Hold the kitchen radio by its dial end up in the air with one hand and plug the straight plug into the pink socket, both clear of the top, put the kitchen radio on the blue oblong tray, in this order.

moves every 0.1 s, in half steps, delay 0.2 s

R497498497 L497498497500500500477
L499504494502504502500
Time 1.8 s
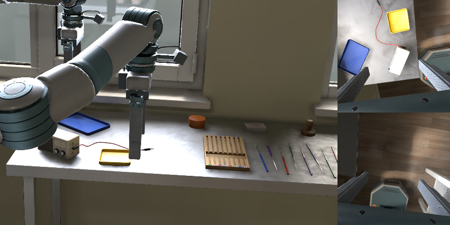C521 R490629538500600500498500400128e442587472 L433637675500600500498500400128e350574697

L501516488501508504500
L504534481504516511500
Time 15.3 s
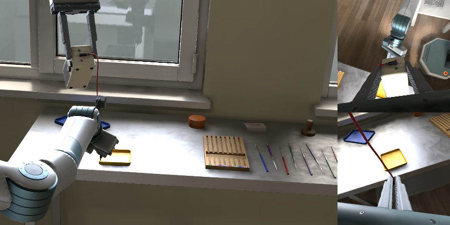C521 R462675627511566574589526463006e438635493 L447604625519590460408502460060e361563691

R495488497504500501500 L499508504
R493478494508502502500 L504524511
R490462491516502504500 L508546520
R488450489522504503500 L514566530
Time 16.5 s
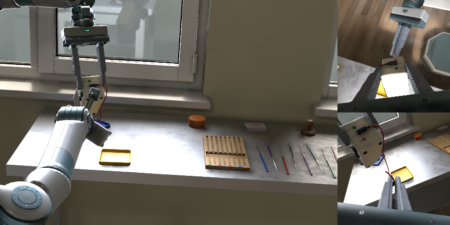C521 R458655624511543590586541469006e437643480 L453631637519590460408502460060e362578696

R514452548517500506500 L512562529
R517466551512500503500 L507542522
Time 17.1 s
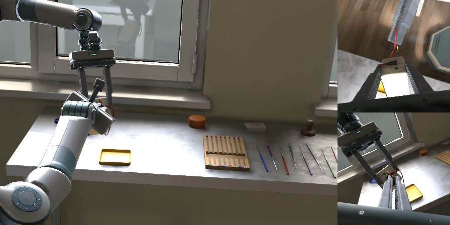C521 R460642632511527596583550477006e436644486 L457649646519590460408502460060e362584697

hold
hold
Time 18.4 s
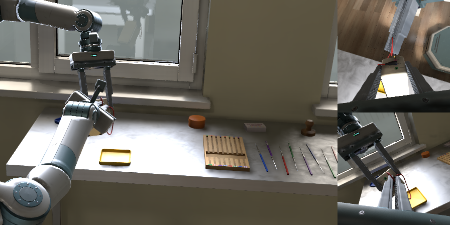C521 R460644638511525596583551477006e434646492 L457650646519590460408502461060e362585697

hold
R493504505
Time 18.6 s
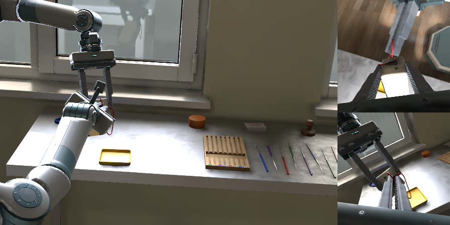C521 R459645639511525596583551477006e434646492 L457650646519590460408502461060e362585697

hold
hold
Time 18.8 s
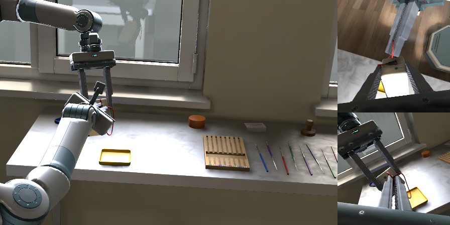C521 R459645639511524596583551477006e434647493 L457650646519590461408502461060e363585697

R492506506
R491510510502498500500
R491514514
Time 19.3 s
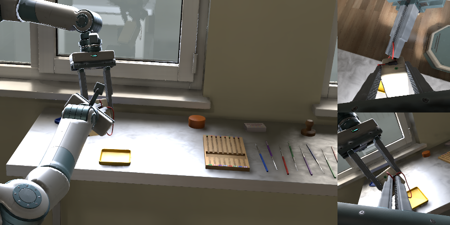C521 R459646640511524596583552478006e433647493 L457650646518590461408502461060e363584697

R489514514
R490512510502500500500
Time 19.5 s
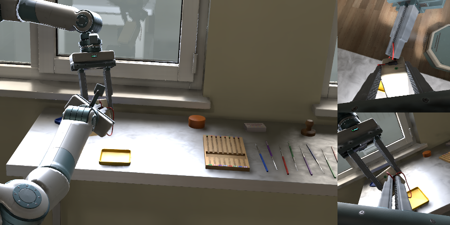C521 R459647641511524597583552478006e433648494 L457651647518591462408502460060e363584697

R490510508502502500500
R492506506504502501500
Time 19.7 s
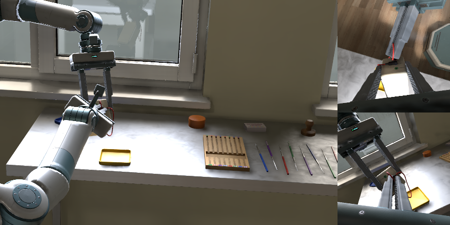C521 R459648641511524597583552478006e433648494 L457651647518591462408502461060e363584697

R493504505
R494498501
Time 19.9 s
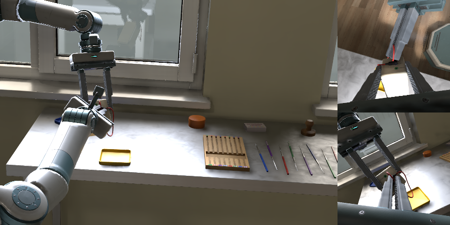C521 R458648642511523597583552478006e432649495 L457651647518591462408502461060e363584697

R497494495498500500500
R500488492496498499500
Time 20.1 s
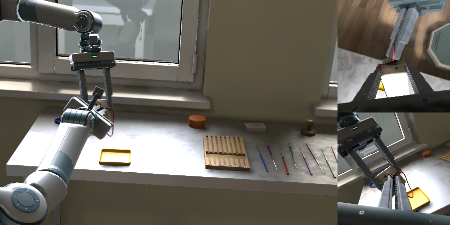C521 R458648642512522597582552478006e432650495 L457651647518591462408502461060e363584697

R500486490494498499500
R500486492
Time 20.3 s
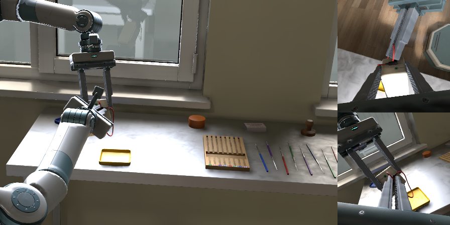C521 R458647641512522597582552478006e432650494 L457650646518590461408502461060e363584697

hold
hold
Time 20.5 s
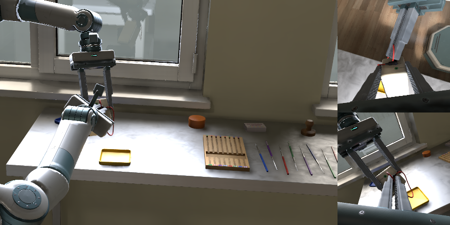C521 R459647641511524596583551478006e433648494 L457650646519590460408502461060e363584697

hold
R497496497500500500522
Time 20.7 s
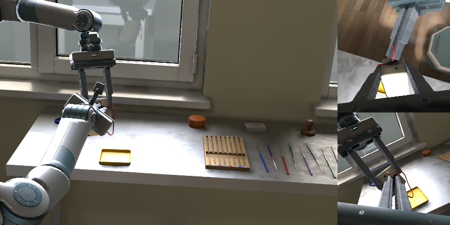C521 R459646641511525596583551477006e434647494 L457649646519589459408502461060e362585697

R497498497
R496500499
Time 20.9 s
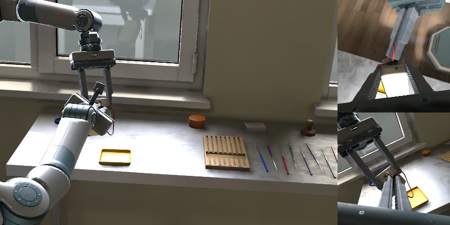C521 R459646640511525596583551477006e434647494 L457649646519589459408502461060e362585697

R497500497
R495496487
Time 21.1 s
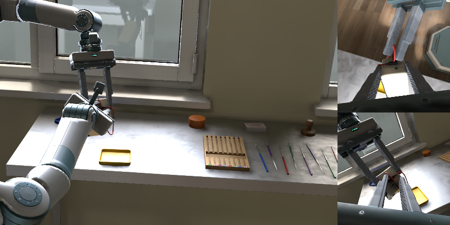C521 R459646640511525596583551477028e434647494 L457650646519590460408502461060e362585697

R492490472
R491484449
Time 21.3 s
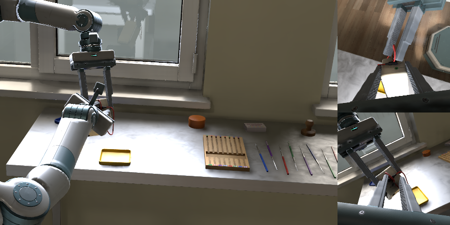C521 R459647640511525596583551477028e434647494 L457650646519590460408502461060e362585697

R487480429 L498494500502500500500
R488476411e503508423 L502498509505496503500
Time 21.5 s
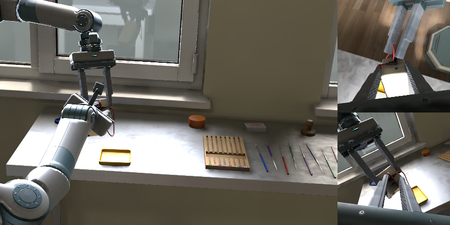C521 R458646638511525596583551477028e434647492 L457650646519590460408502461060e362585697

R486472400 L505502522509494506500
R485472404 L513508544516490510500
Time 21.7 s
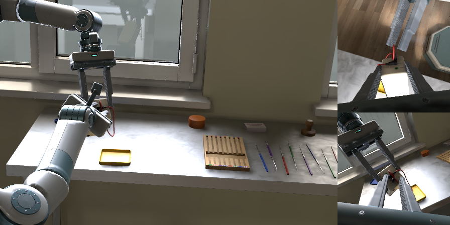C521 R458645633511525596583551477028e434647488 L457650646519590460408502461060e363585697

R485476414 L519512562521488515500
R488482436 L525514580529484519500e554452471
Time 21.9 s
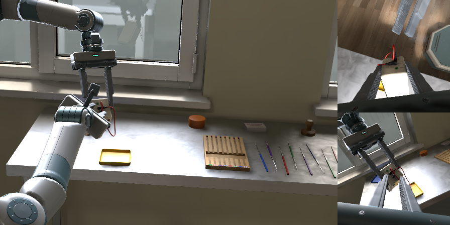C521 R457643625511525596583551477028e434648481 L458650648518591462409501459060e363583697

R490486455 L529518591532480522500
R494492474 L529520599534478522500
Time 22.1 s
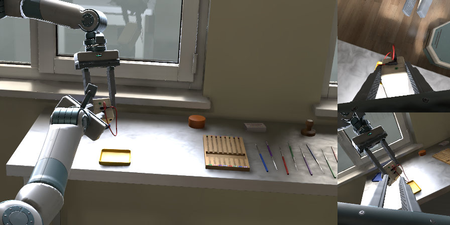C521 R456641618511525596583551477028e435649474 L459652653515594468410499456060e366581695

R495494487 L530518601536478523500
L528518603535478525500
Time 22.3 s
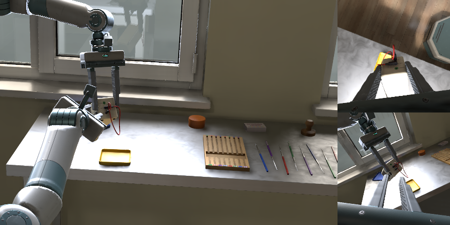C521 R456640615511525596583551477028e435648470 L462654660510597477413497451060e370577693

L530516601537478525500
L530516601537478525500
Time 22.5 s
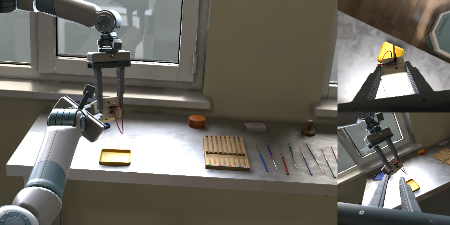C521 R456640614511525596583551477028e435648469 L464655668505599486416496446060e376573690

L530516601537480525500
L528516601535480525500
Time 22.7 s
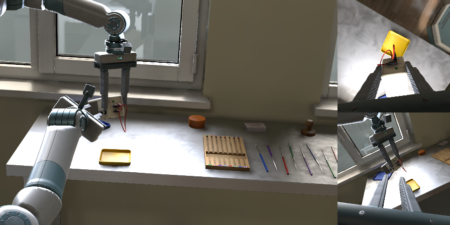C521 R456640614511525596583551477028e435648469 L466657677498600495420496440060e382570686

L527514598536480523500
L525512588532482520500
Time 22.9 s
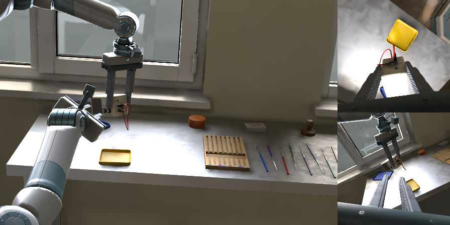C521 R456640614511525596583551477028e435648469 L469659685491600504424496436060e390568681

L519510576529484517500
L514506556524488514500
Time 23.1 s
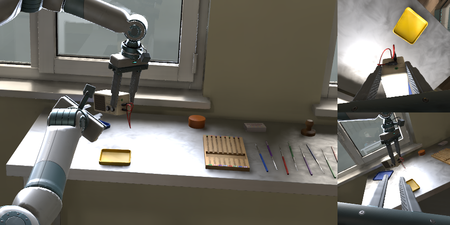C521 R456640614511525596583551477028e435648469 L471661693484598512428497431060e398569677

L508502539516492510500
L503498521511496507500
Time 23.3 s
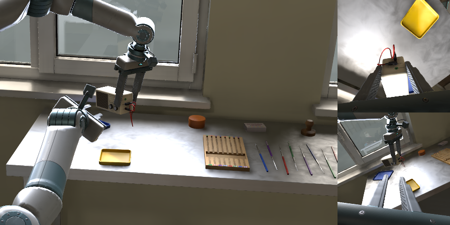C521 R456640614511525596583551477028e435648469 L473662699479596518431498428060e405571672

hold
hold
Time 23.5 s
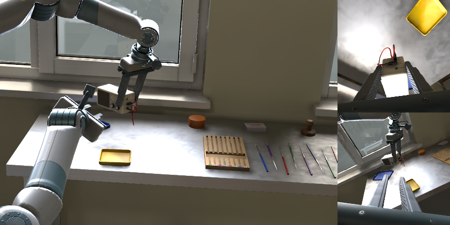C521 R456640614511525596583551477028e435648469 L474662702476595522432500426060e409573670

hold
hold
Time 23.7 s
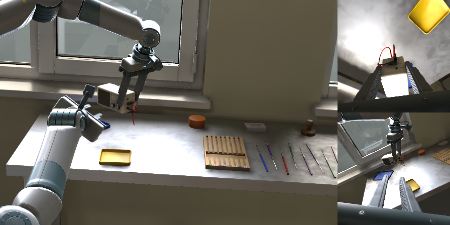C521 R456640614511525596583551477028e435648469 L474662703475594523433500426060e410574669

L487504505
L475514513
L455530525
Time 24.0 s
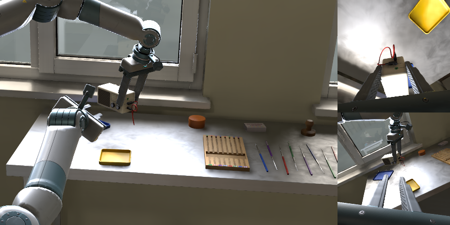C521 R456640614511525596583551477028e435648469 L474662703475594523433500426060e410574668

L441542534
L429552541502498502500
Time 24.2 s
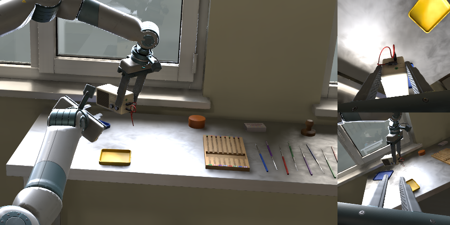C521 R456640614511525596583551477028e435648469 L472664704475594523433500426060e410574669

L424556544
L422552546
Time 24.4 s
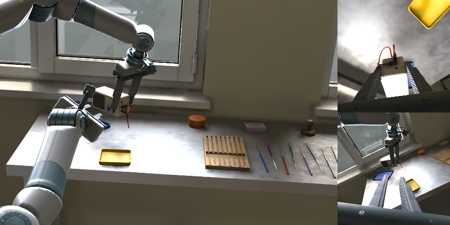C521 R456640614511525596583551477028e435648469 L468668707475594523433500426060e406574672

L420548545
L420536543
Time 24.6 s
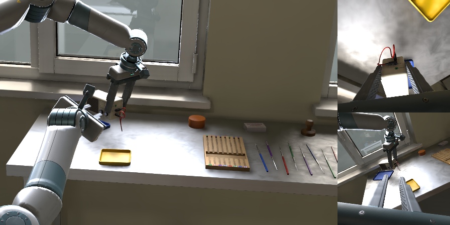C521 R456640614511525596583551477028e435648469 L462673711474594523433500426060e403576676

L421526541
L423518540
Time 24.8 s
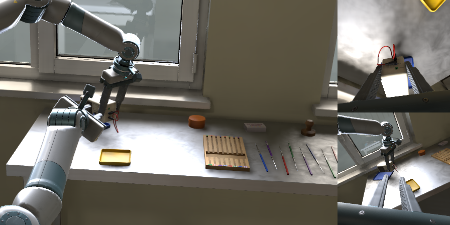C521 R456640614511525596583551477028e435648469 L456677714474594523433500426060e398577680

L428518535
L445524526
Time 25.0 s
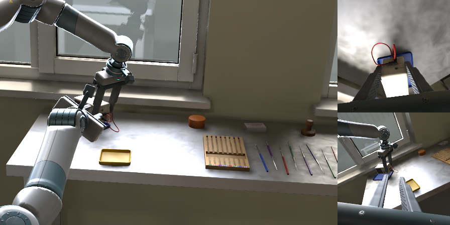C521 R456640614511525596583551477028e435648469 L450679718475594523433500426060e393578683

L463530516e490514508
L482530506e508516500
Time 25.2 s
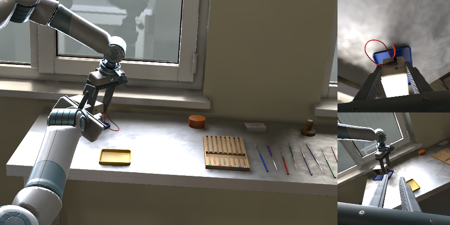C521 R456640614511525596583551477028e435648469 L444681721475594523433500426060e388579687

L492528500e515514495
Le515512495
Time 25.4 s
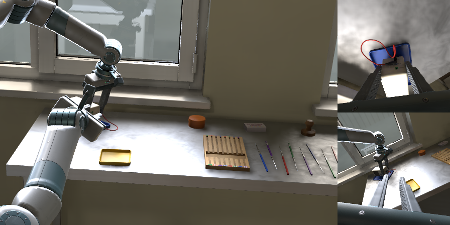C521 R456640614511525596583551477028e435648469 L442684722474594523433500426060e385580688

L496508499
hold
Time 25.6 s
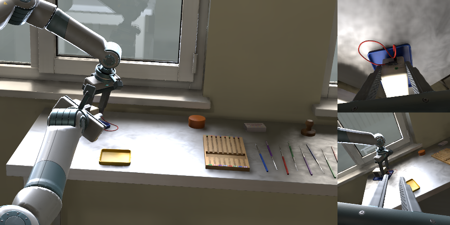C521 R456640614511525596583551477028e435648469 L441687722474594523433500426060e386581688

hold
hold
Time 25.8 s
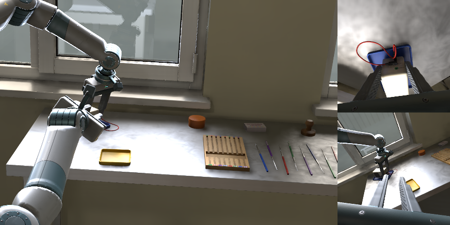C521 R456640614511525596583551477028e435648469 L441688722474594523433500426060e386582688

hold
L496498499500500500535
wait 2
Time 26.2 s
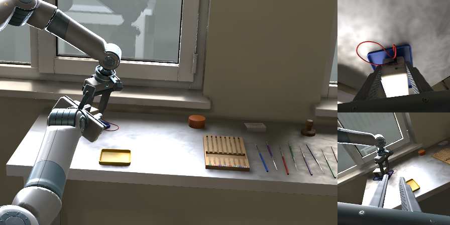C521 R456640614511525596583551477028e435648469 L441688722474594523433500426060e386582688

hold
L499488496
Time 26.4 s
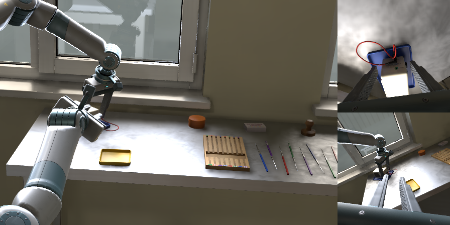C521 R456640614511525596583551477028e435648469 L441688723474594523433500426095e386582688

L504472491
L512444484
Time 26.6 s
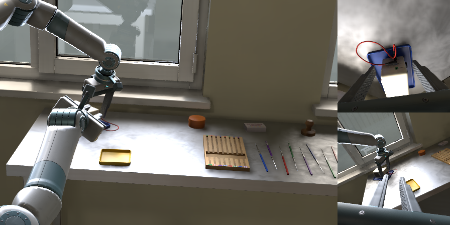C521 R456640614511525596583551477028e435648469 L441688723474594523433500426095e386582688

L519416478
L524396475
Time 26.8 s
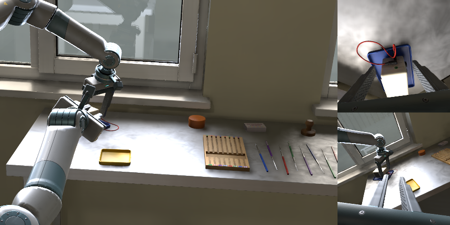C521 R456640614511525596583551477028e435648469 L441686722474594523433500426095e386582688

L525390473
L522402476
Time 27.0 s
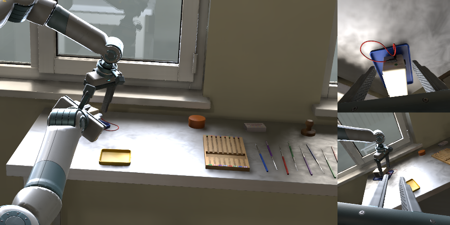C521 R456640614511525596583551477028e435648469 L443679721474594523433500426095e385579688

L517422479
L509448486
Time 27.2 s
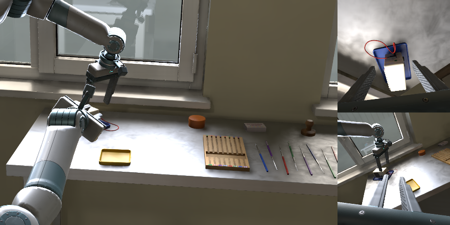C521 R456640614511525596583551477028e435648469 L446671719475594523433500426095e385575687

hold
L499486496
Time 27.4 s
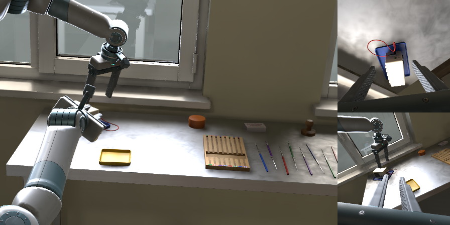C521 R456640614511525596583551477028e435648469 L447665717474594523433500426095e385572686

hold
hold
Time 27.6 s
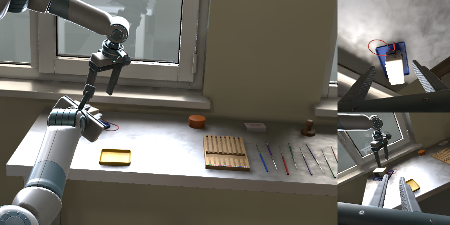C521 R456640614511525596583551477028e435648469 L448663717474594523433500426095e385571685

hold
hold
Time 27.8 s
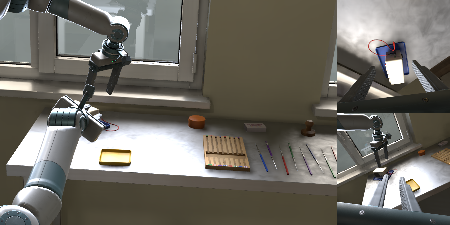C521 R456640614511525596583551477028e435648469 L448663717474594523433500426095e385571685

hold
hold
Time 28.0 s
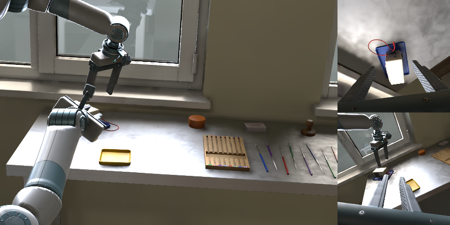C521 R456640614511525596583551477028e435648469 L448663717474594523433500426095e386571685

hold
hold
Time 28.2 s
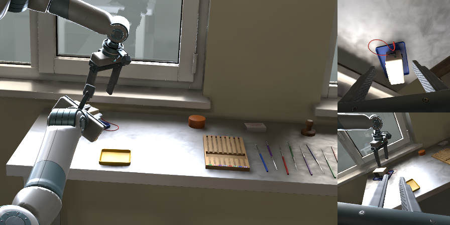C521 R456640614511525596583551477028e435648469 L448663717474594523433500426095e386571685

hold
hold
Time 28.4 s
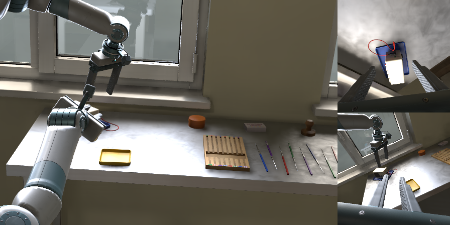C521 R456640614511525596583551477028e435648469 L448663717474594523433500426095e386571685

done
